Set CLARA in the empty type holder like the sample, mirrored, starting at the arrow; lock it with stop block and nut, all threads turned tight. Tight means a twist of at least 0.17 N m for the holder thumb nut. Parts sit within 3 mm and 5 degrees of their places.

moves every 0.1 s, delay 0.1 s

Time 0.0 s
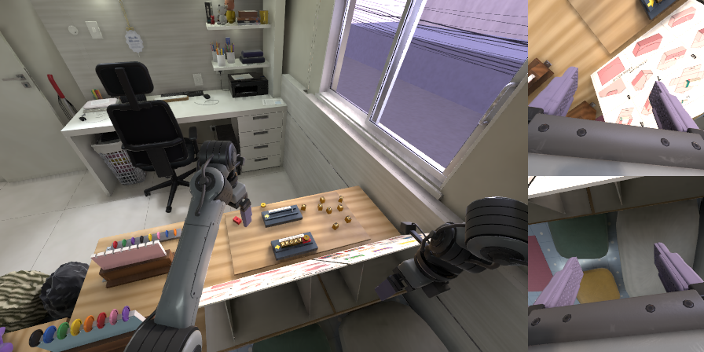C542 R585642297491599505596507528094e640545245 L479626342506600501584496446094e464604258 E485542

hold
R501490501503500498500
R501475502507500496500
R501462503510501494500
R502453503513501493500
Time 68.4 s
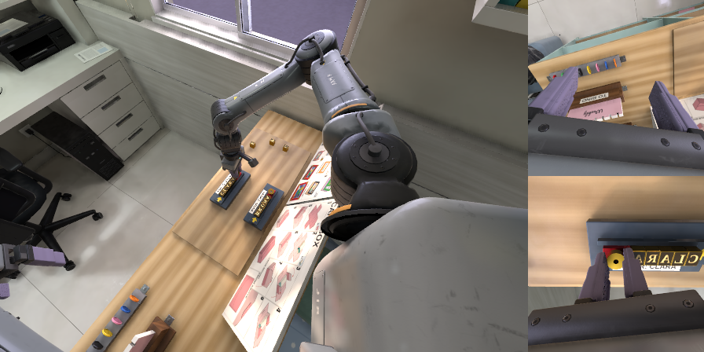C561 R473685357500600500448500415021e533576373 L383620258501600506583496556094e455598211 E419560

R500500500500533500500
R500500500500512500500
hold
hold
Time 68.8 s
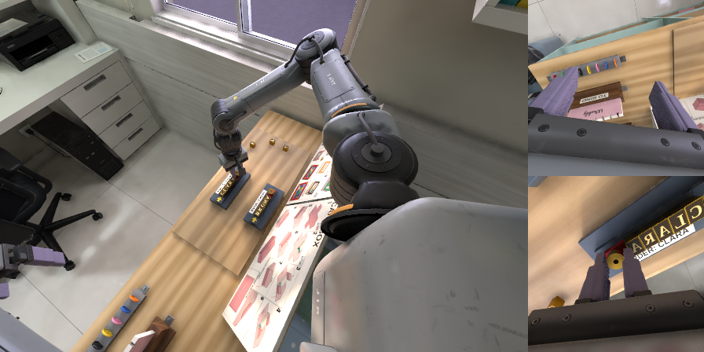C561 R473685357500600500419500442021e534576373 L383620258501600506583496556094e455598211 E419560

R500500500500500500510
R500500500500500500509
hold
hold
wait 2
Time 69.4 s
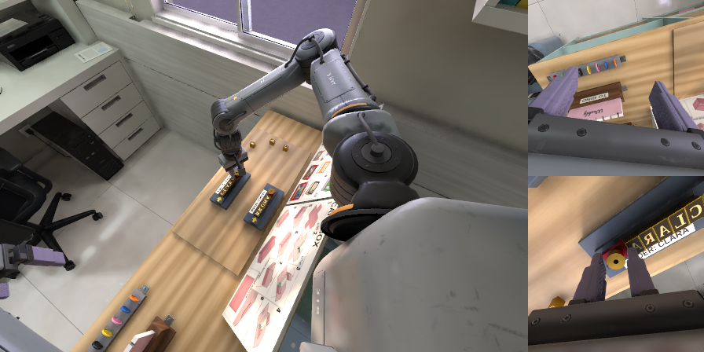C561 R473685357500600500419500442030e534576373 L383620258501600506583496556094e455598211 E419560

R500500500500496500500
R500500500500476500500
R500500500500455500500
R500500500500446500500
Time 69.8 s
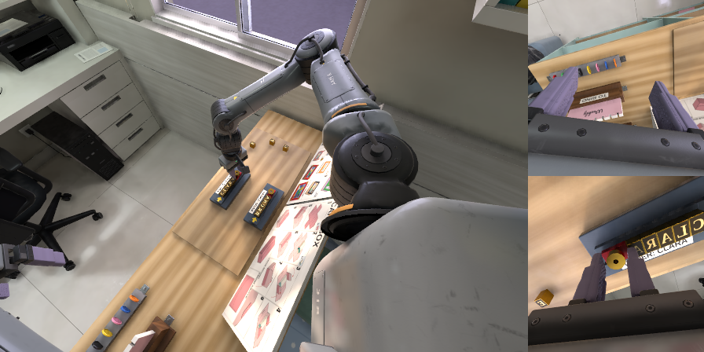C561 R473685357500600500436500424030e534576373 L383620258501600506583496556094e455598211 E419560

R500500500500445500500
R500500500501445500500
R500500500501444500500
R500500500500444500500e497498500
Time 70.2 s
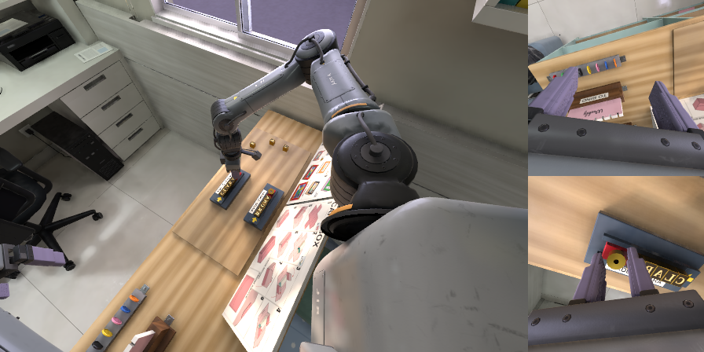C561 R473685357500600500524500403030e534576373 L383620258501600506583496556094e455598211 E419560

R500500500500444500500
R500500500500444500500
R501500500500444500500
R500500500500445500500
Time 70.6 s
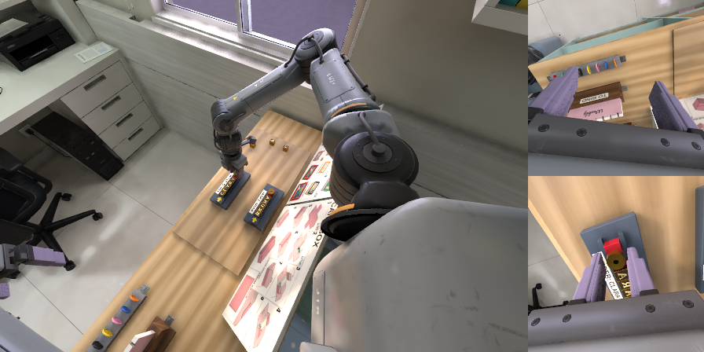C561 R473685357500600500589500454030e533576373 L383620258501600506583496556094e455598211 E419560

R500500500500445500500
R500500500500444500500
R500500500500444500500e498496501
R500500500501445500500
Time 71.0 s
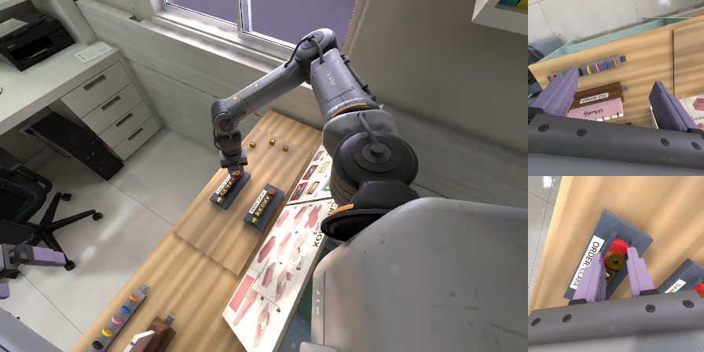C561 R474685357500600500593500536030e533575373 L383620258501600506583496556094e455598211 E419560

R499499500501444500500
R501500500500444500500
R500500500500444500500
R500500500500444500500
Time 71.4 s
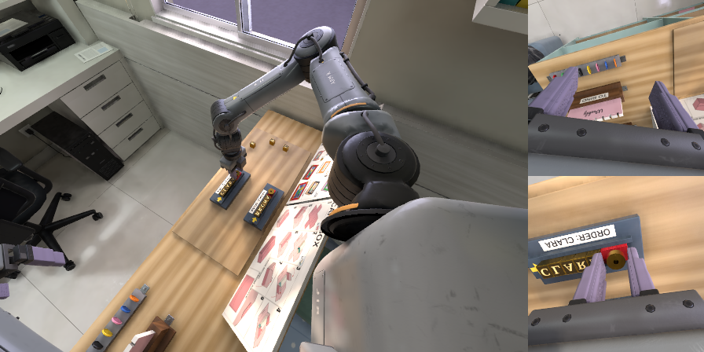C561 R473685357500600500545500589030e533575373 L383620258501600506583496556094e455598211 E419560

R500500500500444500500
R500500500500445500500
R500500500500445500500e497498500
R500500500500445500500
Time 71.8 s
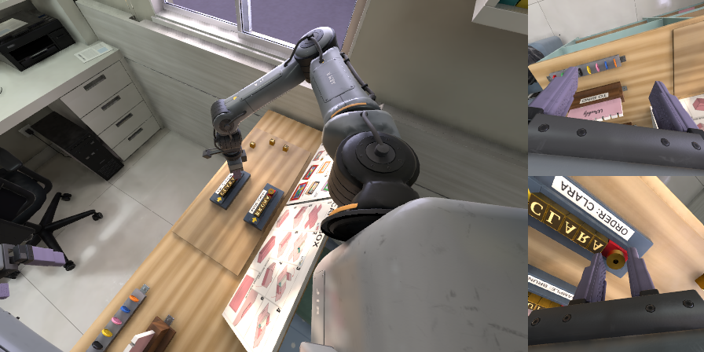C561 R474685357500600500453500588030e533574373 L383620258501600506583496556094e455598211 E419560

R500500500500444500500
R501500500500444500500
R500500500500448500470
R500500500500468500500
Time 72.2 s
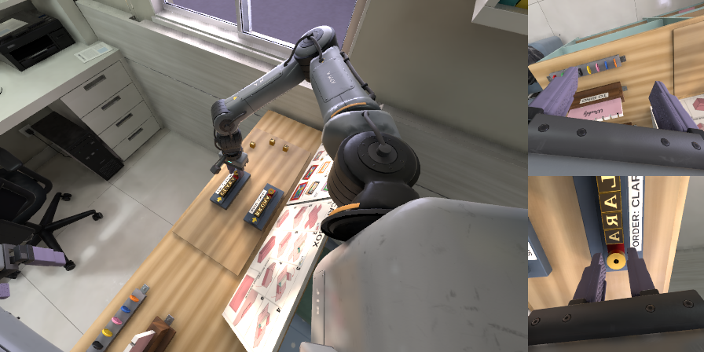C561 R474685357500600500403500526030e533574373 L383620258501600506583496556094e455598211 E419560

hold
hold
R500500500500500500500
hold
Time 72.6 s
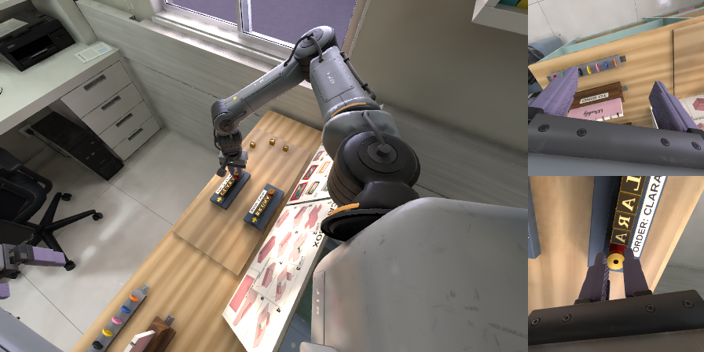C561 R473685357500600500401500516022e533574373 L383620258501600506583496556094e455598211 E419560

R500500500500504500500
R500500500500524500500
R500500500500544500500
R500500500500553500500e498497501
